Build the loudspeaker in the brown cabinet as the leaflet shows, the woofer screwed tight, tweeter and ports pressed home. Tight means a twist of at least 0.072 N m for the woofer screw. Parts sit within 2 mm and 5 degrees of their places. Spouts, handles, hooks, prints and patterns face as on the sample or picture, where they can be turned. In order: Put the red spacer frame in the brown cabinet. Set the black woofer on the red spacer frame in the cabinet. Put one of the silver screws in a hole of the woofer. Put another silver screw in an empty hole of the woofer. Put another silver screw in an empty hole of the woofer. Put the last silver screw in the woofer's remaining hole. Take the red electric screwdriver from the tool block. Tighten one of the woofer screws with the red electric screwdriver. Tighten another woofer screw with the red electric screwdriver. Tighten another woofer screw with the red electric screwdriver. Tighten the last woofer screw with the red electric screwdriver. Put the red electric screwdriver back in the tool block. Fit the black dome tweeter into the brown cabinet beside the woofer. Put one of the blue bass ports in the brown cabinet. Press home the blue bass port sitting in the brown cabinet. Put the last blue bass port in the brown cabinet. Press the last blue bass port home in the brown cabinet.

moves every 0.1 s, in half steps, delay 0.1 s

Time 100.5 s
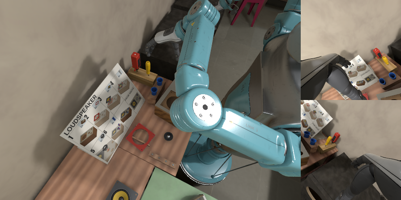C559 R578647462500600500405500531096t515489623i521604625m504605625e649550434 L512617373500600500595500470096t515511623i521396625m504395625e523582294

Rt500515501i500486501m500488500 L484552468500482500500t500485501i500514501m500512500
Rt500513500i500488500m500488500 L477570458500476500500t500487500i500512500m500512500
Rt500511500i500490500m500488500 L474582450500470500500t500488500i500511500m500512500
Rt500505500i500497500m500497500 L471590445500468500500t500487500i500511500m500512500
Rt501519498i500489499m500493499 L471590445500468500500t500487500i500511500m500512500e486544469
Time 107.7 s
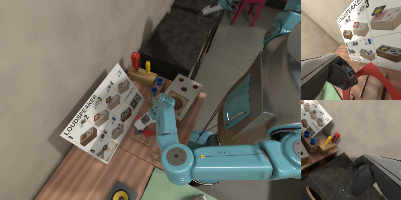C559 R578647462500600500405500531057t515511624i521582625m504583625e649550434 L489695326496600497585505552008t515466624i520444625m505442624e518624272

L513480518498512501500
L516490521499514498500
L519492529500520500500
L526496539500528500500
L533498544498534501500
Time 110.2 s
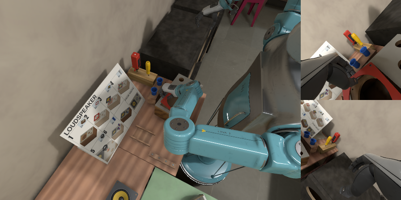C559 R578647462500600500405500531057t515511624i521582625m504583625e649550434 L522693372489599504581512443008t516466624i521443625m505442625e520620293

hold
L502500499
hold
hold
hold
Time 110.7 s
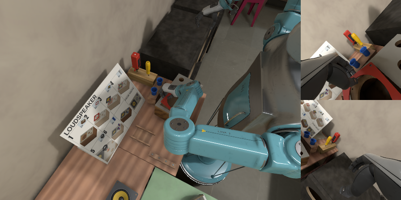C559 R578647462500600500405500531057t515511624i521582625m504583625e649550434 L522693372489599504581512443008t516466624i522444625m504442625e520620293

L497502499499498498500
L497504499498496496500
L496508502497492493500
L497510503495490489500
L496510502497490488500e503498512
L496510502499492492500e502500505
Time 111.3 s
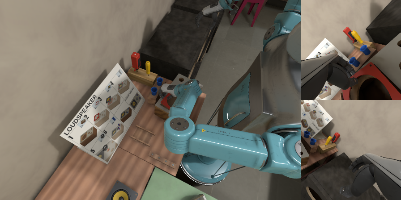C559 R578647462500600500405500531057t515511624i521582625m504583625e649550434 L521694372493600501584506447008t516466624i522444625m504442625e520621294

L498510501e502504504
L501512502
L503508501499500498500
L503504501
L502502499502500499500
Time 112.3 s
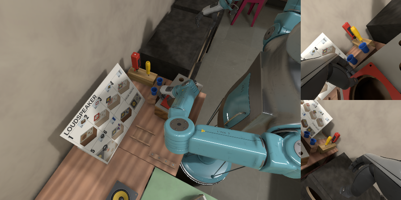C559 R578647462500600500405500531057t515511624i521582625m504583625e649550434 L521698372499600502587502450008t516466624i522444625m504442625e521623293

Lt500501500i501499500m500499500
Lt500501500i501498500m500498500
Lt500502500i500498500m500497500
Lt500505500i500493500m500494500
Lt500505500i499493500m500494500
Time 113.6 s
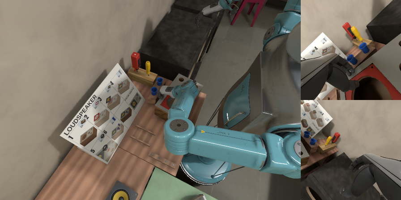C559 R578647462500600500405500531057t515511624i521582625m504583625e649550434 L521698372500600503587502450025t515473625i521434626m504433625e521623293

L501484502498500501500
L501470502496500500500
L503462501
L500464500496500500500
L500476500
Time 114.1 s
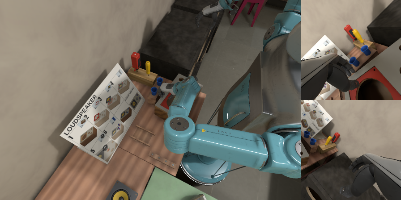C559 R578647462500600500405500531057t515511624i521582625m504583625e649550434 L522692372500600501587501450025t515473625i521434626m504433625e520620293

L500488500
hold
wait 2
Lt500502500i500496500m500499500
Lt499516502i500480500m499489501
Lt500539497i500461495m499471499
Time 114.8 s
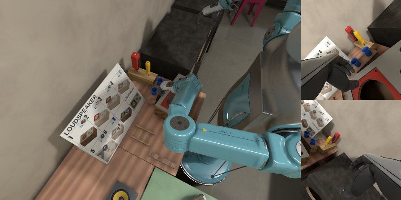C559 R578647462500600500405500531057t515511624i521582625m504583625e649550434 L522689372500600500587500450026t515474625i521433626m504433625e520618293

Lt500553486i500448485m500454492
Lt501544483i499461485m500453485
Lt497527484i500475486
Lt500511491m500484490
Lt500505495i500495496m500492494
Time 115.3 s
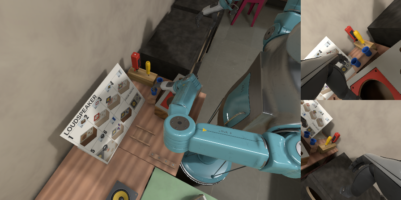C559 R578647462500600500405500531057t515511624i521582625m504583625e649550434 L522689372500600500587500450096t515532611i521375611m504378614e520618293

hold
L498500495t501497503i500501501m500499500
L493502485t500496503i500503502m500502502e496494486
L484504470t500499501i500502502m500501502e492490473
L475508450t500499501m501500500e489494450
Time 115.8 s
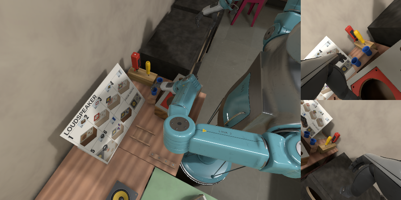C559 R578647462500600500405500531057t515511624i521582625m504583625e649550434 L521689371500600500587500450096t515534609i521372608m504371609e519618292

L466512428t500495503i500504502m500502500e487498427
L458516411t500499501i500501500m500501500e489494411
L453516400t500496502i500503502m500503502e494492402
L453516398t500493504i500506503m500504502e500492397
L452518397t500501500i500499500m500500501e507492398
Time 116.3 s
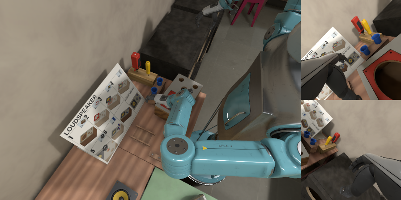C559 R578647462500600500405500531057t515511624i521582625m504583625e649550434 L512692352499600500586501450096t515531611i521375610m504373610e517616273

L452518397t500501500i500498500m500499500e515492401
L453516398t500497502i500501501m500501501e521492405
L453516398t500501499i500499500m500500501e526488410
L453518398t500503498i500499500m500500501
L452518397
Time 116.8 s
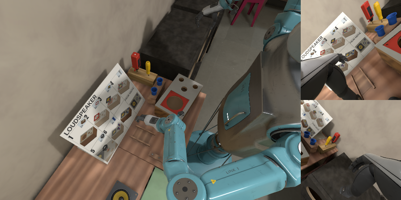C559 R578647462500600500405500531057t515511624i521582625m504583625e649550434 L500697325500600500586500450096t515527614i521377612m504375612e521614248

L452516397
L453516398
L453516398
L453516398499498498500
L452518397e535504456
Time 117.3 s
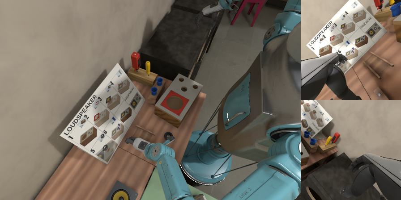C559 R578647462500600500405500531057t515511624i521582625m504583625e650550434 L487701299500600500586500450096t515531611i521375611m504374613e530612229

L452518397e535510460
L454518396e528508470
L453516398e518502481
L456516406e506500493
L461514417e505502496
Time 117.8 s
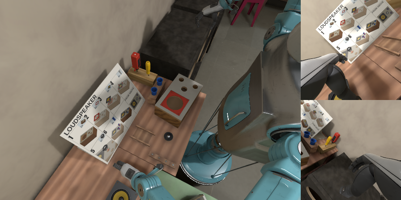C559 R578647462500600500405500531057t515511624i521582625m504583625e649550434 L475706272501600500587499451096t515531611i521375611m504374613e538613221

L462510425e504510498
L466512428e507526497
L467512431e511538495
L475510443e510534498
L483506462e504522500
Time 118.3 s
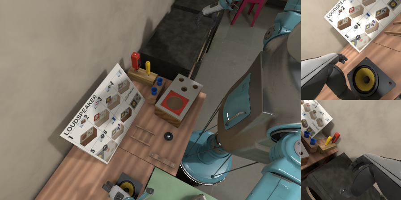C559 R578647462500600500405500531057t515511624i521582625m504583625e649550434 L466709252501600500587499451096t515531611i521375611m504374613e539618220

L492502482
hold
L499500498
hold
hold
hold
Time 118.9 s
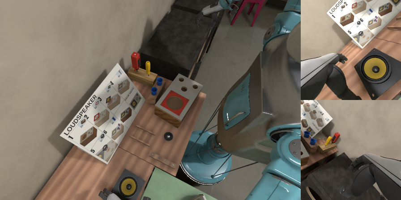C559 R578647462500600500405500531057t515511624i521582625m504583625e649550434 L463710247500600500587500451096t515531611i521375611m504374613e540621220

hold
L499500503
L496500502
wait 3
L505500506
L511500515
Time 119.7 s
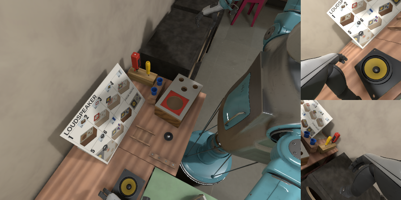C559 R578647462500600500405500531057t515511624i521582625m504583625e649550434 L463710247500600500587500451096t515531611i521375611m504374613e540621220

L517500528
L524502540
L529502546
L528500544
L522500534501498502500
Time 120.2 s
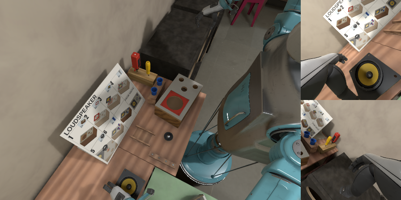C559 R578647462500600500405500531057t515511624i521582625m504583625e649550434 L468710254500600500587500450096t515531611i521375611m504374613e539617220

L514500522e505500496
L508500512e506506495
Le502502499
hold
hold
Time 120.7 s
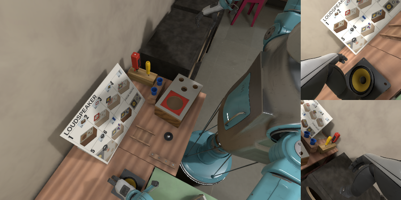C559 R578647462500600500405500531057t515511624i521582625m504583625e649550434 L471710260499600500587500451096t515531611i521375611m504374613e540616219

hold
hold
hold
L502500499
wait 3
L499506498
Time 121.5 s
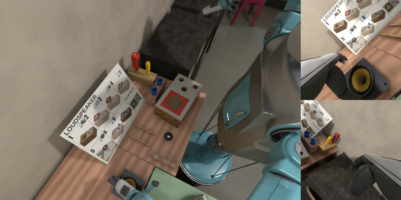C559 R578647462500600500405500531057t515511624i521582625m504583625e649550434 L471710260499600500587500451096t515531611i521375611m504374613e540616219

L499514498
L500526500501500497500e493516510
L500534500e492524512
L497538499e493526514
L499536498e496526511
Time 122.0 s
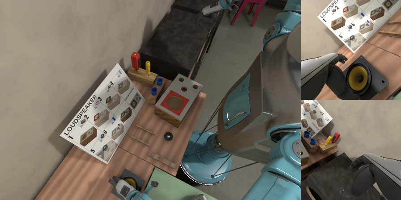C559 R578647462500600500405500531057t515511624i521582625m504583625e649550434 L471716259501600500587500451096t515531611i521375611m504374613e538619221

L500528500e499522507
L500520500e499516507
Le498508505
L500504500
hold
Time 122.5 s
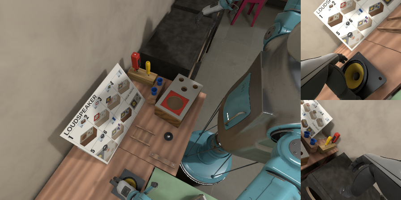C559 R578647462500600500405500531057t515511624i521582625m504583625e649550434 L471721259501600501587500451096t515531611i521375611m504374613e538624223

Lt500498501i500505503m500503502
Lt500496503i500507505m500505504
Lm500505504
Li500505504m500505504
Lt500498501i500505503m500505503
Lt500498501i500506504m500505504
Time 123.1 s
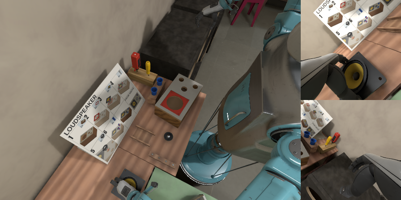C559 R578647462500600500405500531057t515511624i521582625m504583625e649550434 L471721259501600500587500451096t515527614i521382617m504380617e538624223

Lt500497502i500506503m500505503
Lt500496503i500500499m500505503
Li500499499m500506503
Lt500501499i500498499m500505503
Li500498499m500505502
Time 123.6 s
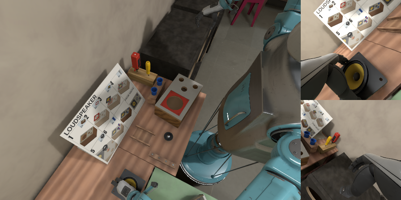C559 R578647462500600500405500531057t515511624i521582625m504583625e649550434 L471721259500600500587500451096t515523617i521385618m504388622e538624223

Lt500493503i500503501m500502500
Lt500478508i500513505m500507501
Lt501464509i499522506m500512501
Lt501462507i499524506m500515502
Lt501463506i499524506m500516502
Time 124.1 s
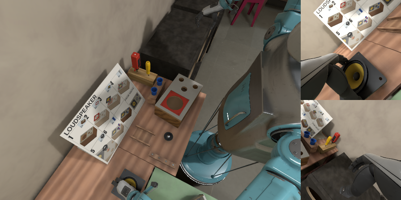C559 R579647462500600500405500531057t515511624i521582625m504583625e649550434 L471721259501600500587500451096t515520619i521387619m504390623e538624223

Lt501463506
hold
hold
L499490498
L501480502
L507466515501502502500
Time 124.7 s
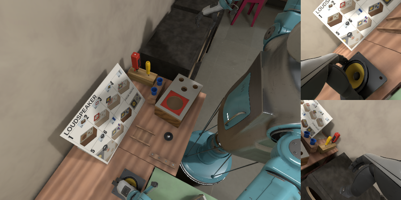C559 R578647462500600500405500531057t515511624i521582625m504583625e649550434 L472721259502600500587499451096t516519619i521387619m504392623e538623223

L516456532t498465505i500525506m501516502
L528454553500502504500
L538458566
L541456573499502503500
L541458573499502503500
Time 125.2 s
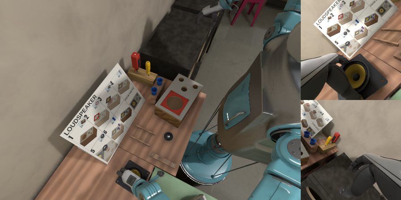C559 R578647462500600500405500531057t515511624i521582625m504583625e649550434 L478712271500600499587500450096t516518620i522386619m504391623e542622219

L542462575500502504500
L544466575
L544466575499502503500t498467504i499526506
L544466575e482506519
L546466574499502503500e479506522
